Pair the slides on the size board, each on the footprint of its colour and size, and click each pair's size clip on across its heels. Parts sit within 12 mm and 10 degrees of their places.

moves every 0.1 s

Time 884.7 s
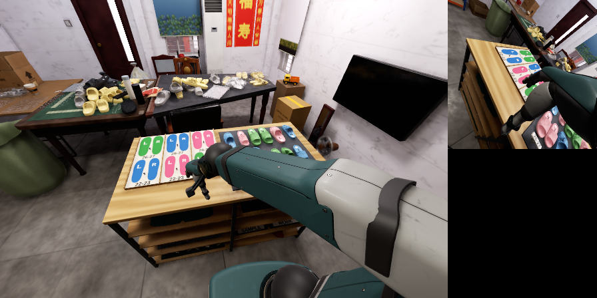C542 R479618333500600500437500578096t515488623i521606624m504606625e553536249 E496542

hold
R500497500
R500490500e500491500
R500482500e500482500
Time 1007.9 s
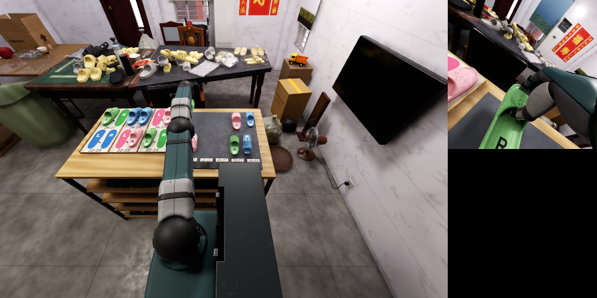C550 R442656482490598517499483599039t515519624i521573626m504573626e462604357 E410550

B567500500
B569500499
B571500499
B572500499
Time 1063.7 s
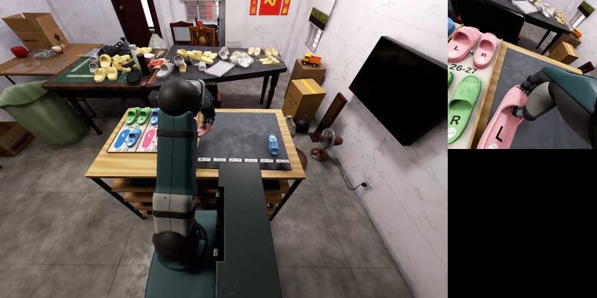C550 R476659427479597491534516593032t515523623i521570625m504571625e476554331 E410550

R500500505514470481500
R500500504511478484500
R500500504508485488500
R501500502504492493500
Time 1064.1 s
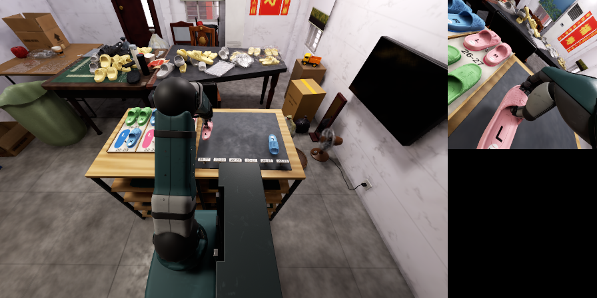C550 R477659430504600505501495600032t515523623i521570625m504571625e475553329 E410550

R500500501502496497500
hold
R500500500
hold
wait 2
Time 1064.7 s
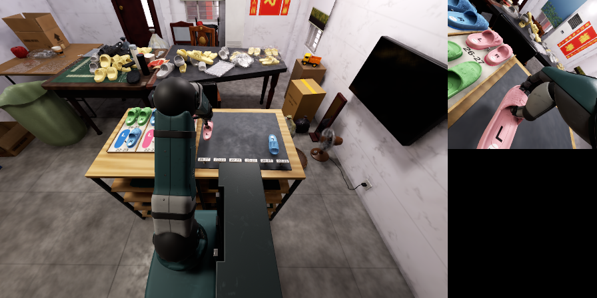C550 R477659430506600507498494600032t515523623i521570625m504571625e475553329 E410550

B505500500
B514500500
B525500500
B535500499
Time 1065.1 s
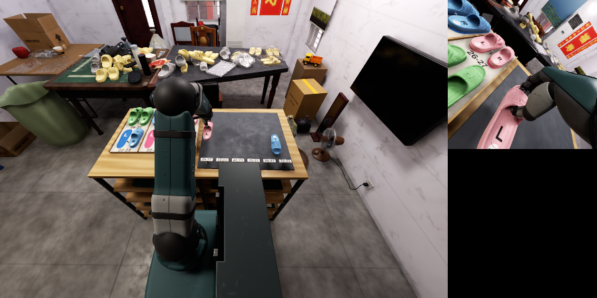C550 R477659430506600507498494600032t515523623i521570625m504571625e474553329 E410550

B544500498
B551500498
B557500498
B563500498
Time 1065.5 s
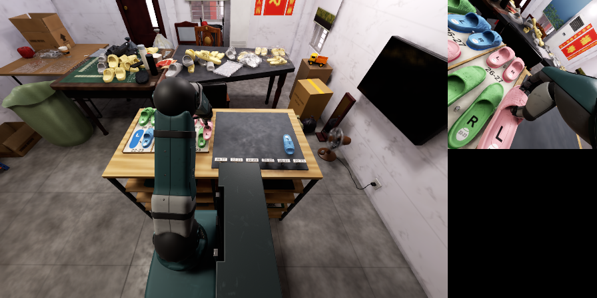C550 R477659430506600507498494600032t515523623i521570625m504571625e474553329 E410550

B567500498
B568500498
B569500497
B568500497
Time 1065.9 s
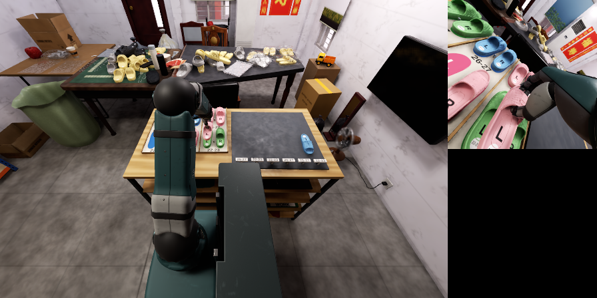C550 R477659430506600507498494600032t515523623i521570625m504571625e475553329 E410550

B565500498
B560500498
B554500498
B548500498
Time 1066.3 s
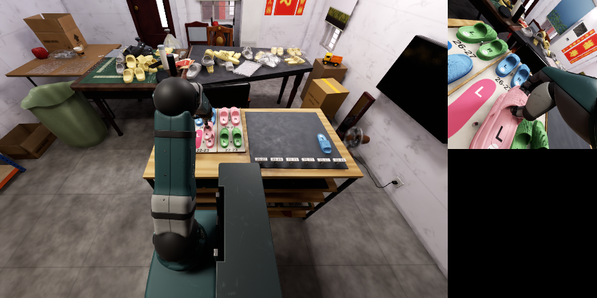C550 R477659430506600507498494600032t515523623i521570625m504571625e475553329 E410550

B539500499
B530500499
B520500499
B510500500
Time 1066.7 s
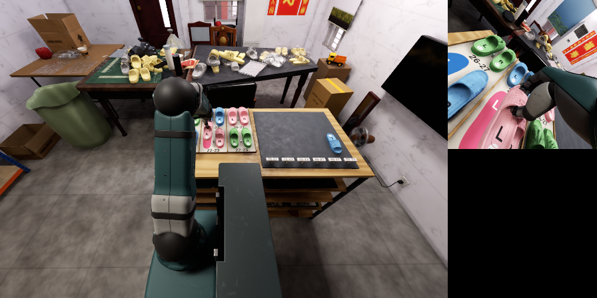C550 R478659430506600507498494600032t515523623i521570625m504571625e475553329 E410550

hold
hold
hold
hold
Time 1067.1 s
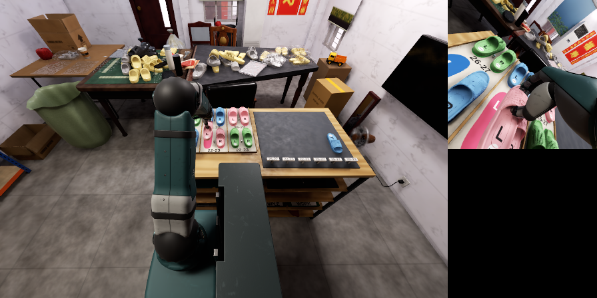C550 R477659430506600507498494600032t515523623i521570625m504571625e475553329 E410550

R499503500
R498507501499499499500
R496513501499498499500
R495517501499498499500
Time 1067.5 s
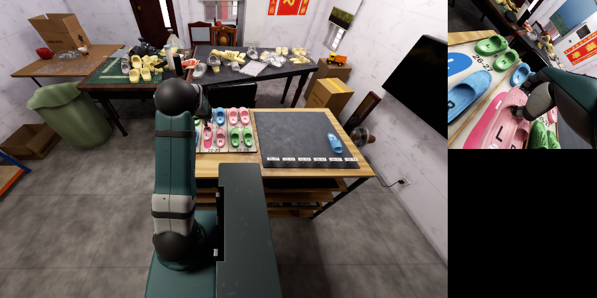C550 R476662430507600506496494600032t515523623i521570625m504571625e474555331 E410550

R497521500
R499522500
R500521500
R500519500
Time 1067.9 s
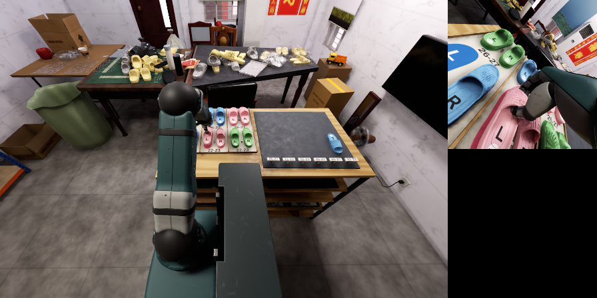C550 R476671430507600505495495600032t515523623i521570625m504571625e474559335 E410550

R500515500
R500509500
hold
hold
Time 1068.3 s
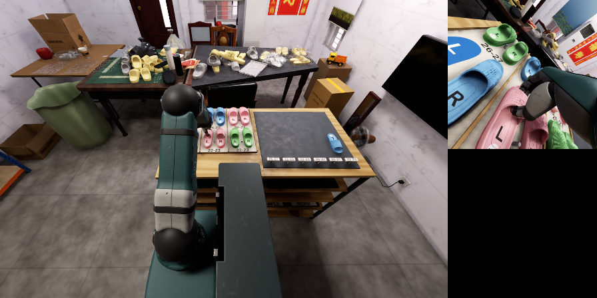C550 R476676430507600505495495600032t515523623i521570625m504571625e474561338 E410550

hold
Rt500504500i500496499m500498499
R500499500t500499500i500499500m500499500
Rt500498500i500502500m500502500
R500499500t500496500i500504500m500504500
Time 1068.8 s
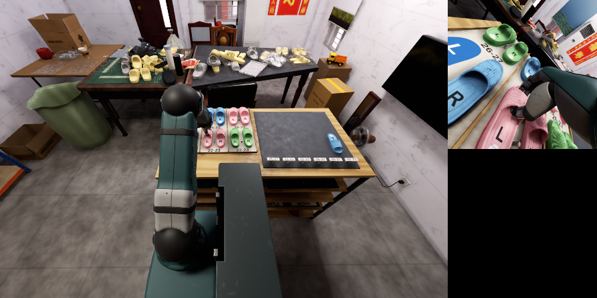C550 R476676430507600505495495600034t515522623i521571626m504571625e474561337 E410550

R500499500t500489501i500513500m500512500
R500497500t500481501i500518500m500517500
R500492500i500513500m500512500
R500486499499502501500t500493500
